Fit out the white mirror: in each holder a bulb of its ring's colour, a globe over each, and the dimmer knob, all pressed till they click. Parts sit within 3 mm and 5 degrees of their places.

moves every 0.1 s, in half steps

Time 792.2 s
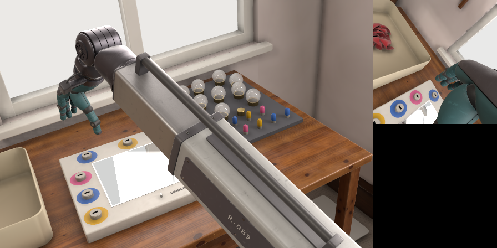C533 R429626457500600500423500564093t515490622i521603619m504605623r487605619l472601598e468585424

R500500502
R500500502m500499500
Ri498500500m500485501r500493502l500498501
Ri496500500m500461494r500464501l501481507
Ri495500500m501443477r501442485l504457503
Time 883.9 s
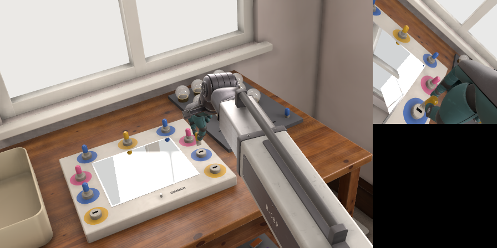C533 R492669495499600503457496590000t515540621i515565623m507532571r492529564l483531556e515623445

R411494431502502502500t502512495m500500499
R411496433
R413496433500502502500
R413496433502502502500
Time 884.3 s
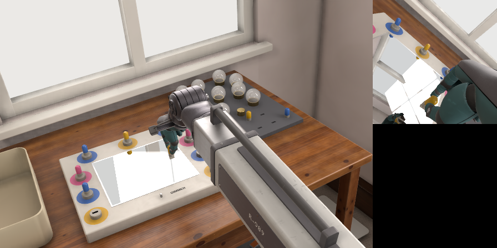C533 R476668482498600505459495591000t516540621i515565623m507533570r492529564l483531556e500622431

R413496433
R411496433
R411496433500502502500
R413496433
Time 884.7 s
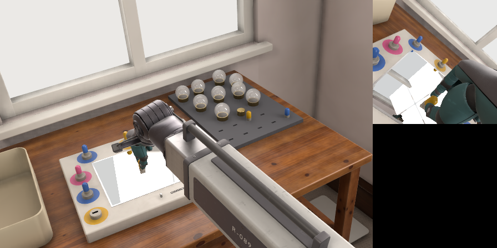C533 R455667466497600506460493591000t516540621i515565623m507533570r492529564l483531556e485622418

R413496433
R413498433502500502500
R415504435
R425518442
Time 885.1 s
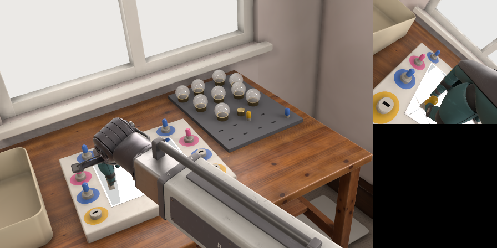C533 R436667451497600508461491592000t516540621i515565623m507533570r492529564l483531556e470622406

R438530455
R459534472
R479532485
R492526494
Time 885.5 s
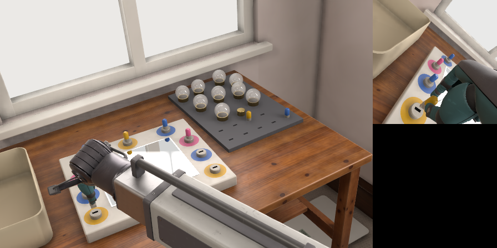C533 R427673444497600508461492592000t516540621i515565623m507533570r492529564l483531556e462627400

R498514500500500500500
R500506502
hold
hold
hold
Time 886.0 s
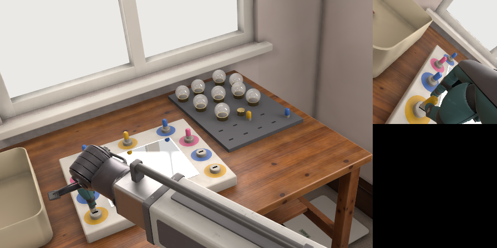C533 R426675444497600508461492592000t516540621i515565623m507533570r492529564l483531556e462629400

hold
R502500502
R502502504
R502502504
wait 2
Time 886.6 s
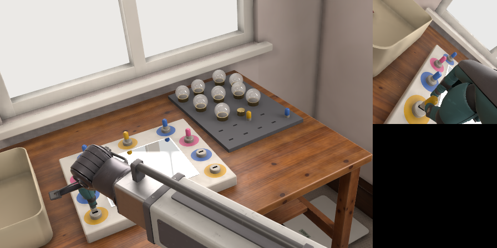C533 R427675444497600508461492592000t516540621i515565623m507533570r492529564l483531556e462629400

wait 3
R500502498502500502500
R500502498506498502500
R500504500
R500506502
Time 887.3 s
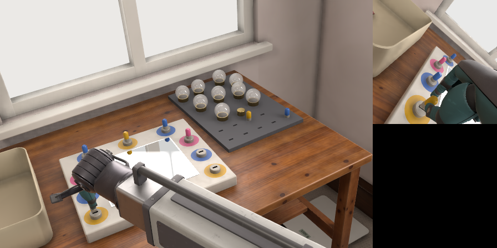C533 R427676443496599510460489591000t516540621i515565623m507533570r492529564l483531556e463630399

R502506504
R502506504
R500506504t502511496
R500506502
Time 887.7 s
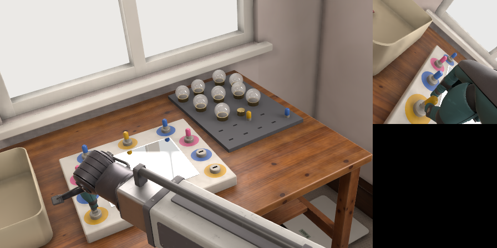C533 R427677444496599510460489591000t516540621i515565623m507533570r492529564l483531556e463631399

hold
hold
hold
R498498502
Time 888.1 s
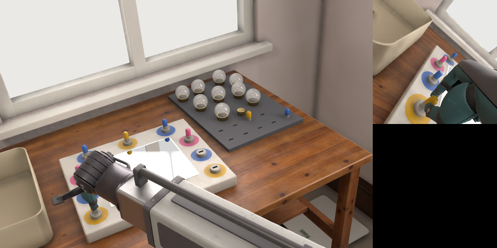C533 R427677444496599510460489591000t516539621i515565623m507533570r492529564l483531556e463631399

R498492502
R500492502
R502494502
hold
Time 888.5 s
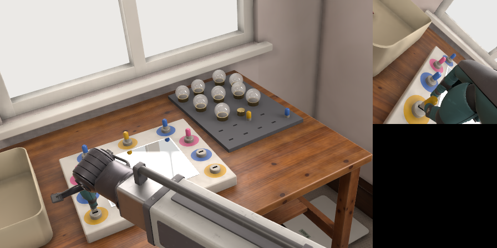C533 R427676444496599510460489591000t516539622i515565623m507533570r492529564l483531556e463630399

R500498502
hold
hold
hold
R500502502498498500500
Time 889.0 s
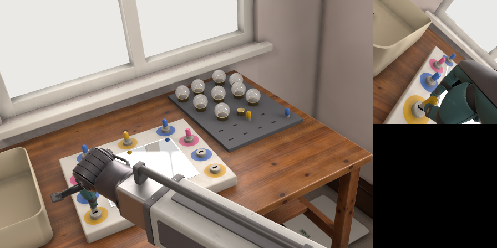C533 R427675444496599510460489591000t516539622i515565623m507533570r492529564l483531556e463630399

R498504502494496498500
R498506504
R500506504498498500500
R500506504
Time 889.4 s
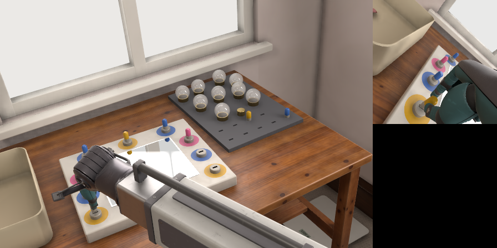C533 R427677444496600508458491590000t516539622i515565623m507533570r492529564l483531556e463630401

R500506504
R500506502
R500506500
hold
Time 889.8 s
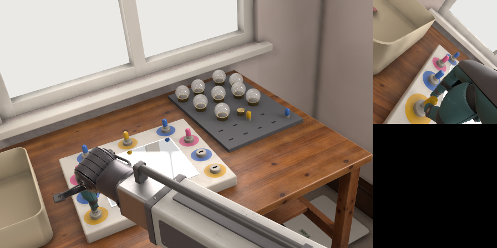C533 R427678444496600508458491590000t516539622i515565623m507533570r492529564l483531556e463631401

R500502502
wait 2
R500504500
R500506500t501509497i501491498r500500499
R500506502t500503499i500497500
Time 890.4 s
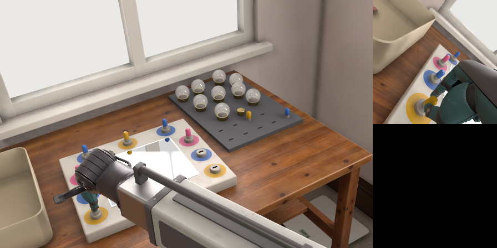C533 R427679444496600508458491590000t516539622i515565622m507533570r492529564l483531556e463632401

R500504502t500499500i500501500r499500500l499500500
Rr499500500l500500499
Rt500499500i500501500r500500499l501500500
R500492502r501500500l501500500
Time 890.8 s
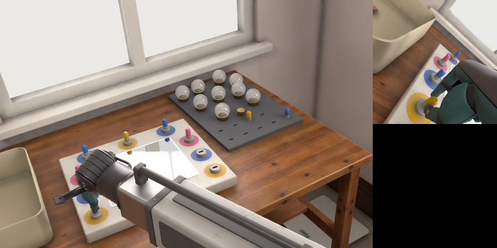C533 R427679444496600508458491590000t516537622i515566623m507532570r492529564l483531556e463632401

R500484502t500497500i500503500
R500476502t500493500i500506500m500500504r500500503l500500502
R498470506t500490500m500501507r499499506l500500508
R493474520i500503500m499502512r499501509l499500510
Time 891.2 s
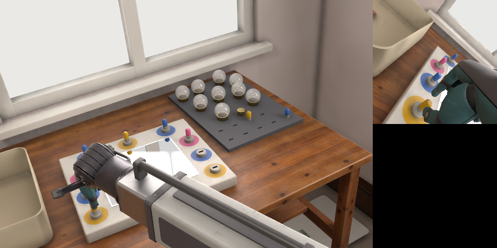C533 R427674445496600508458491590006t516531622i515571623m507533574r492529567l483531559e463628401

R488484533l499501510
R488498533t500498500i500499500m500502506
R493510524t499499500i499498500m500501503r500501503l500501502
R500516508i499497500m500501503r500501503l500501502
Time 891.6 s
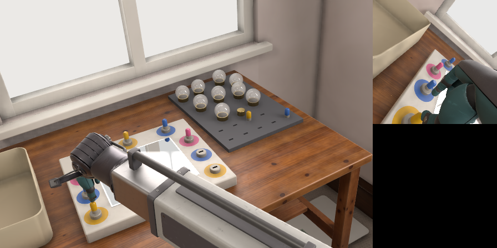C533 R425673451496600507458492590012t516526622i515571623m507535583r492530575l482532568e461627407

R504518498m500501503
R504520494m500501503r499501502l500500503
R502524496i500499500
R502524498t498493502
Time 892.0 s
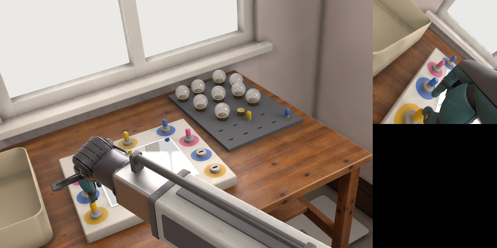C533 R426675449496600507458491590005t516532620i515569623m506536587r491531578l481532570e461629406

R502524500t498491503
Rt498489504l501500500
Rt498487505
Rt497485505
Rt497483506
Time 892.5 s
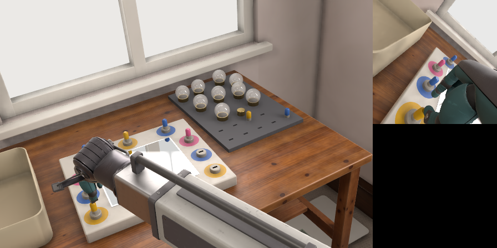C533 R426675449496600507458492590004t516533619i515569623m506536587r491532578l482532570e462629406

R500520504t497482506
R498516506t497481506
R496510508t496480505
R495500510t496480504
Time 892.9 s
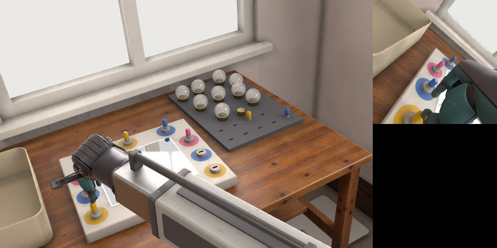C533 R425674450496600507458492590009t515528622i515569623m506536587r491532578l482532570e461628407

R499490510t497481503
R517478515
R535470524t501505499
R556476539t502512498
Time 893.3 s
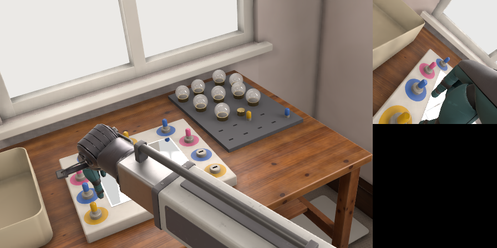C533 R430669454496600508458491590021t513516624i515569623m506536587r491532578l482532570e464625409

R573486552t502512498
R585494559t501507498
R591500561498500498500
R591502563
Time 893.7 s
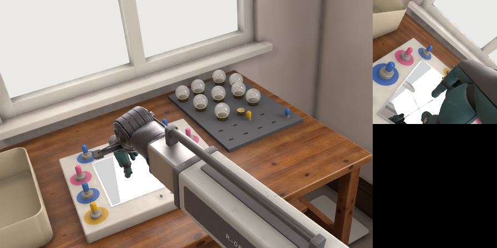C533 R448668466496600507458493590012t515526622i515569623m506536587r491532578l482532570e478623418

R591502565
R591502565500498498500
R591502563498498498500
R591502563
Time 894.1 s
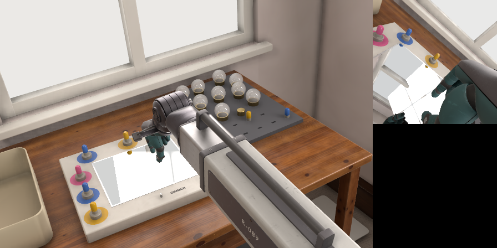C533 R468668480497600505457494590012t515526622i515569623m506536587r491532578l482532570e494623430

R591502563
R589502563498500498500
R589502563
R589502563
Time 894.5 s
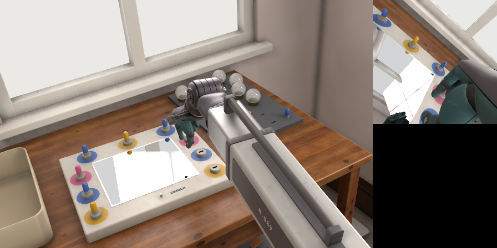C533 R488669493497600504456495590012t515526622i515569623m506536587r491532578l482532570e510623442

R591502563498500498500
R591502563498498498500
R591502563
R589502563498500498500
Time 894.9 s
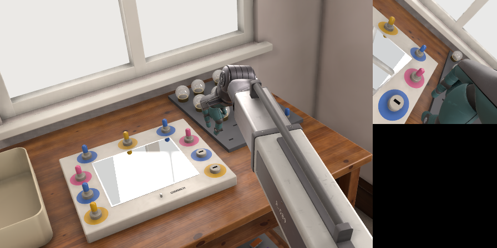C533 R507669506498600503455496589012t515526622i515569623m506536587r491532578l482532570e526622455

R589502563
R589502563
R589502563500498498500
R589502563498498498500
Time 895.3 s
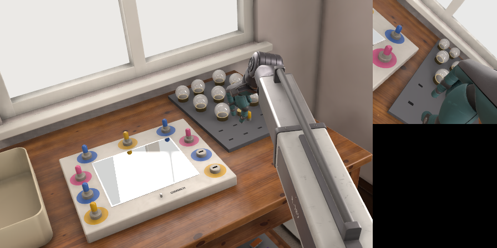C533 R527669520499600502455498589012t515526622i515569623m506536587r491532578l482532570e542622469

R591500563
R589500563
R589502561500500498500
R589502561
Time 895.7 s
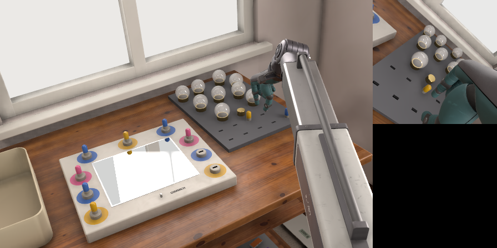C533 R547670533499600501454499589012t515526622i515569623m506536587r491532578l482532570e558622483

R589504561498500498500
R581508556
R571512552
R556518541
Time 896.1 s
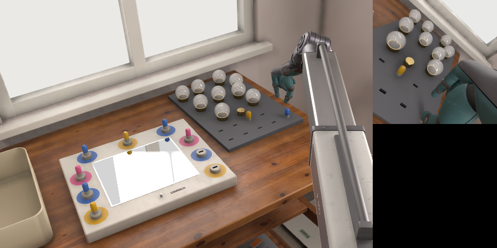C533 R564672545499600499454500589012t515526622i515569623m506536587r491532578l482532570e574623496

R540522530
R523520515
R510518507
R500510502
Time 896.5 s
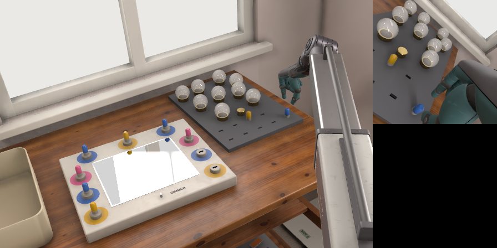C533 R569676548500600500454500589012t515526622i515569623m506536587r491532578l482532570e579627500

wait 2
R498500500
R498500500
hold
R496498498
hold
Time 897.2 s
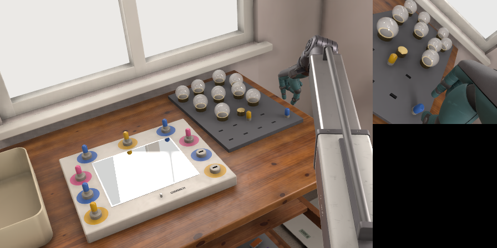C533 R569676548500600500454500589012t515526622i515569623m506536587r491532578l482532570e579627500

hold
hold
R496512500
R496524500
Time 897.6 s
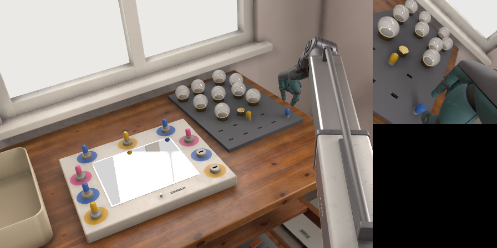C533 R568678548500600500454500589012t515526622i515569623m506536587r491532578l482532570e579628500

R498534502
R498538502
R498534502
R498524500t500501500i500497500
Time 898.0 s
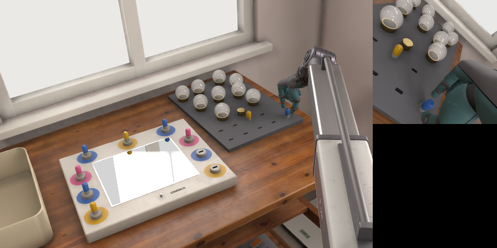C533 R568685548500600500454500589011t515526622i515569623m506536587r491532578l482532570e579634500

R498514500t500504500i501493499
R498508500
R498504500t500505500
Rt500504500i500501500
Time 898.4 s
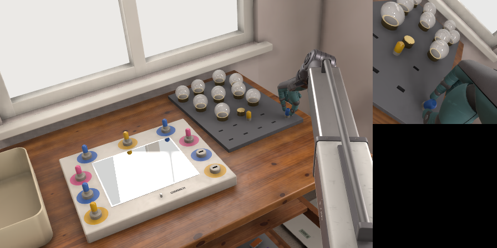C533 R568687548500600500454500589003t515531622i516562622m506536587r491532578l482532570e579636500

Rt500504500
Rt500504500
Rt500505500i500502500
R498500500t500504500i500503501
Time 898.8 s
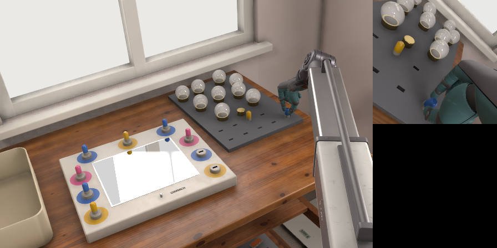C533 R568687548500600500454500589000t515535622i516565622m506536587r491532578l482532570e579636500

Rt500505500i499506501
R498502500t500504500
Rt500504500
Rt500505500
hold
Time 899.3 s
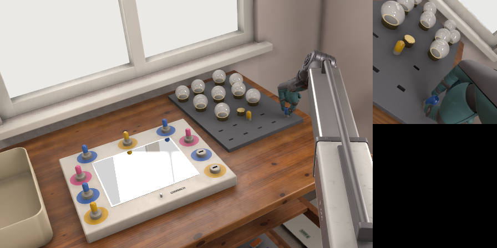C533 R569687548500600500454500589000t515539623i515570623m506537587r491532578l482532570e579637500

Rt500503498i501494499m500500499
Rt500508496i501489499m500499497r500499497l501500498
Rt501513494i502485497m500498496r500499496l502499496
Rt501512495i502488498m500498496r500499496
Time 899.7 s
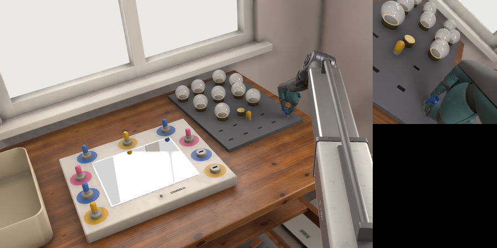C533 R568688548500600500454500589000t515540622i515565623m506536585r491531576l482531567e579637500

Rm500498496r500499496l502499496
Rt501513495m500498496r500499496l501499496
Rm500498496r500499496l501499496
Rt501513494m500498496r500499496l501500496
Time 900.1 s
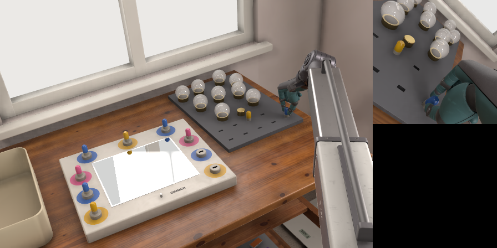C533 R569688548500600500454500589000t515540622i516565623m506534582r491529571l483530561e579637500

Ri501489498m500499496r500499496l501500497
Rt502514494m501499496r500499496l501500497
Rm501499496r500499496
Rm500499496r500500496l500501498
R498496500m500499496r500500496
